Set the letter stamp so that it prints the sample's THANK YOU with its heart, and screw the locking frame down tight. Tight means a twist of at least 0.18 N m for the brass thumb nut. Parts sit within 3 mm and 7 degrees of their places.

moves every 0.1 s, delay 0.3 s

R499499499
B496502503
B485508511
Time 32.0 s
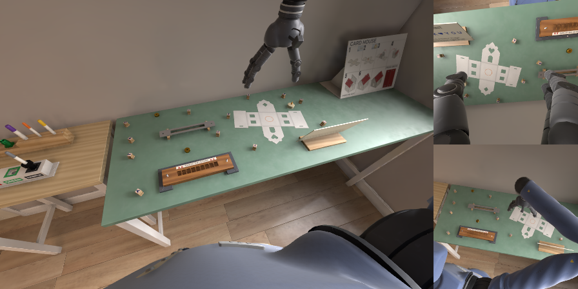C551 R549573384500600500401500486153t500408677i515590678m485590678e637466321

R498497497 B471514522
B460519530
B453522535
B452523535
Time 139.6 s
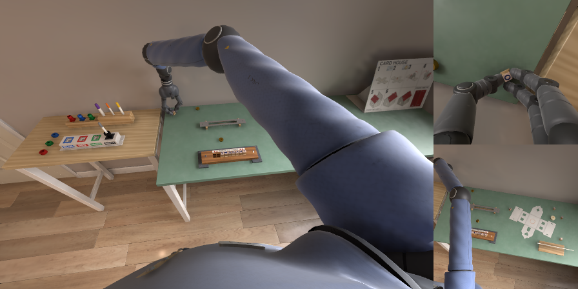C551 R431661449497600497409496459003t500486675i515517678m485506676e505546372

R534481458495490499500
R538488452495488499500e549477509
R541493449494487498500
R541496447493486497500
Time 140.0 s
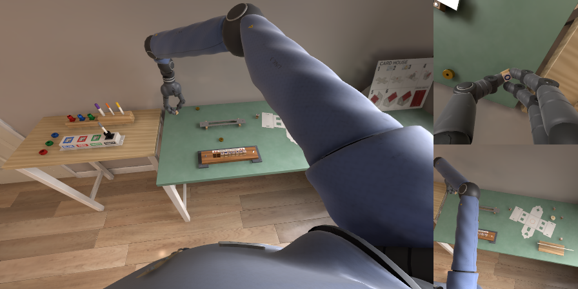C551 R439652439498600494413496451003t500486675i515517678m485506676e519535376

R540499447493486497500
R541499447494486497500e535490501
R541499448494487497500e533488499
R541499448494487497500
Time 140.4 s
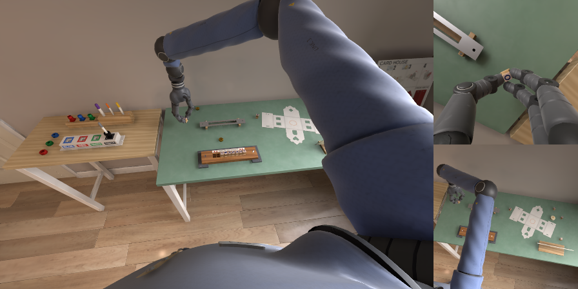C551 R457650417503599487424494435003t500486675i515517678m485506676e542525379

R540499447494486496500
R540499447494486496500
R540499448494487496500e520492497
R539499450495487495500
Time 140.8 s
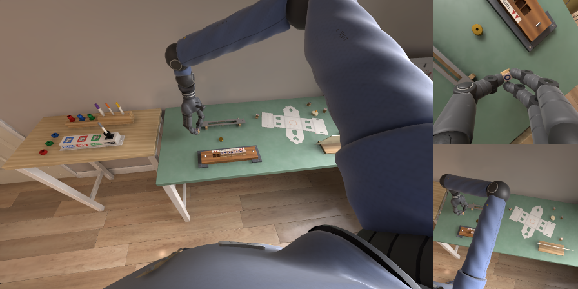C551 R475650395510598482439492421003t500486675i515517678m485506676e559519379

R533501456496489496500
R524504467497492497500
R515506479497495497500
R507508490498498498500
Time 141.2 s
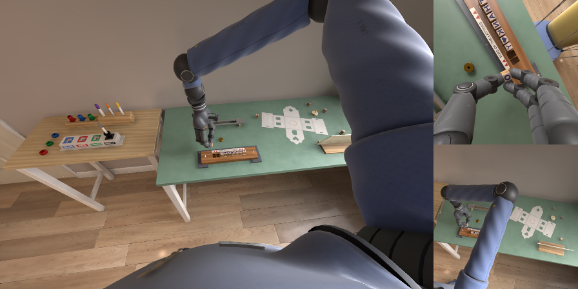C551 R492650373519596479455490411003t500486675i515517678m485506676e569515378

R501508496499499499500
R500505498
R500502499
hold
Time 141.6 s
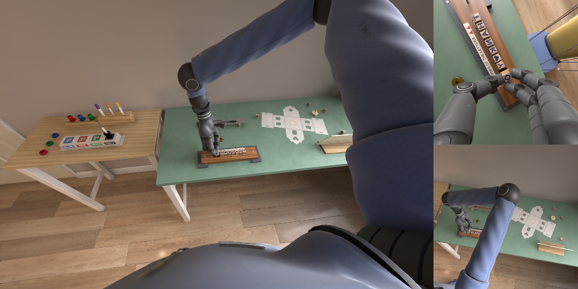C551 R498654366523595478460489409003t500486675i515517678m485506676e572517378

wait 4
R498499499
hold
Rt500504499i500491497
hold
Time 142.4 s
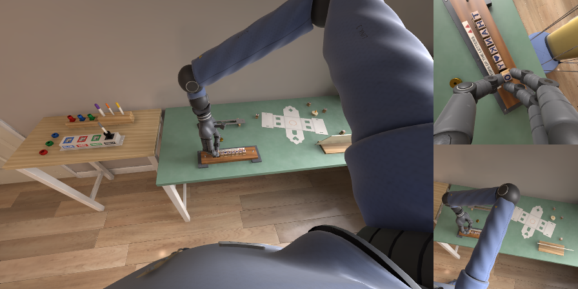C551 R498655366523595478461488409003t500486675i515517678m485506676e571518378

hold
R500499500
R501501500499501501500
R503502500498501502500
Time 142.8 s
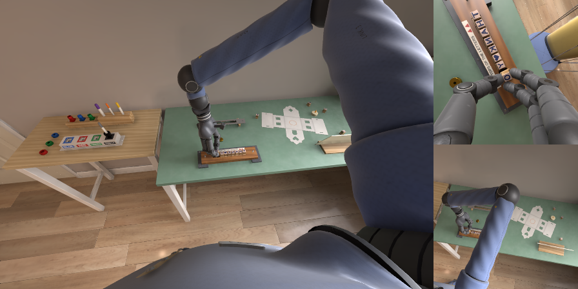C551 R498655366523595478461488409003t500486676i515516678m485506676e571518378

R503503500499501502500
R501503500
R499502499e498500500
R499502498e497499500
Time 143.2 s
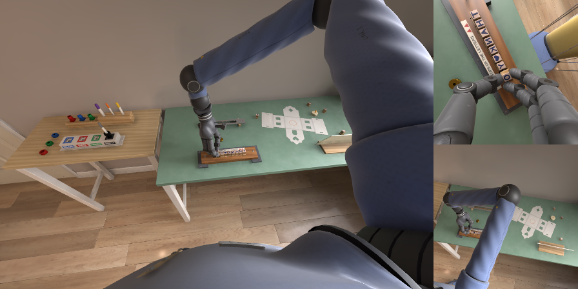C551 R499656366522595476460486409003t500485676i515516678m485506676e574519378

R498501499e499503501
R497499501
R497499501
R497499500
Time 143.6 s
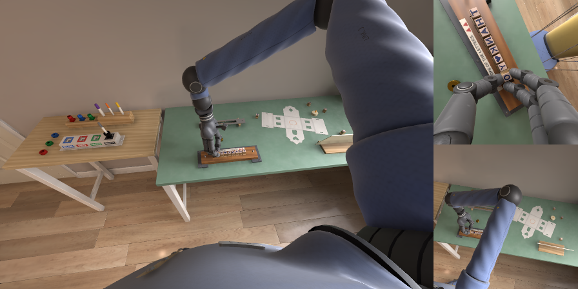C551 R499657366521595476459486410003t500485676i515516678m485506676e574519378

R498499500501500502500
R501499498503500505500
R503500497505500508500
R504500496506500510500
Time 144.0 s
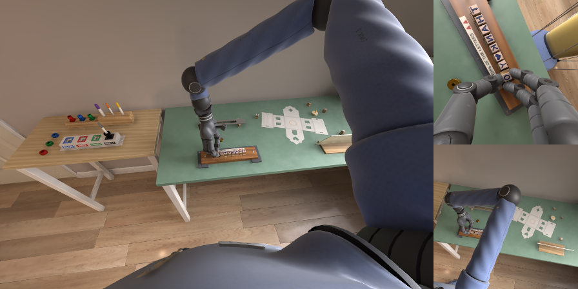C551 R498658367521595476460486410003t500485676i515516678m485506676e573520378

R504501496505500510500
R503501497505500509500
R502502497504500507500
R501502497503500505500
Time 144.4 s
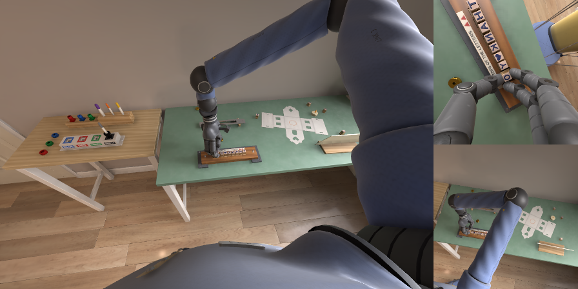C551 R499658366510598482461488409003t500486676i515516678m485506676e585521377

R498499500499500499500
hold
R497499500499500499500
R500499498
